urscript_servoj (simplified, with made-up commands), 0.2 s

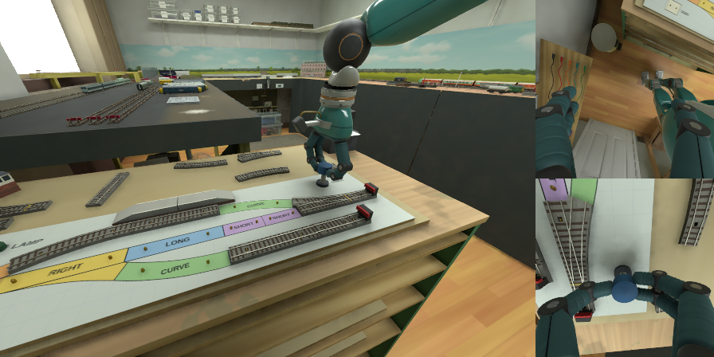R joints 66 95 -79 116 84 -62 62, 371 -420 49, 4 -4 -100, 92 -39 6, 22, tips 0 -22 129, 12 17 130, -12 18 131. L joints 99 116 -60 127 122 -102 124, 272 377 342, 0 0 -100, -9 -100 0, 126, tips 0 75 145, 12 -74 147, -12 -74 147. Torso joints 473. Base. Head -43 30. Camera 174 -62 253, 64 -59 -49, -68 -73 0
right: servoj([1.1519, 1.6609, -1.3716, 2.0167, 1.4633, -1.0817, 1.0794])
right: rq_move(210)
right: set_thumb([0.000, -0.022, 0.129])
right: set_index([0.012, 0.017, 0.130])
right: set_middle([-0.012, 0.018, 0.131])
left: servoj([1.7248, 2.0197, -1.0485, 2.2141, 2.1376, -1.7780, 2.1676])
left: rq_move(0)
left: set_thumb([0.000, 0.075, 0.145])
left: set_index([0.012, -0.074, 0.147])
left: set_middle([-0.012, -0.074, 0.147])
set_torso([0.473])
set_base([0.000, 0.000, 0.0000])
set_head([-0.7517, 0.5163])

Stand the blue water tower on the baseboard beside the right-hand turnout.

right: servoj([1.1683, 1.6540, -1.4013, 2.0092, 1.4628, -1.0729, 1.0784])
right: rq_move(240)
right: set_thumb([0.000, -0.016, 0.126])
right: set_index([0.012, 0.012, 0.128])
right: set_middle([-0.012, 0.013, 0.129])
left: servoj([1.7206, 2.0148, -1.0525, 2.2133, 2.1343, -1.7753, 2.1685])
set_torso([0.474])
set_base([0.000, 0.000, 0.0002])
set_head([-0.7488, 0.5149])
